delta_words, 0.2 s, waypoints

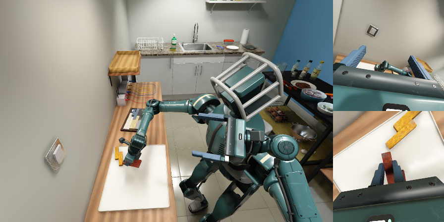R -216 806 587, -38 92 9, 24 0 97, 22. L 99 343 347, -96 7 29, 24 -39 89, 110. Base. Camera 880, 0 60 80, 100 -1 0

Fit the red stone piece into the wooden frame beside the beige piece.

R left 11 up 1 away 45 cw 10 close 10 L right 0 B500500500
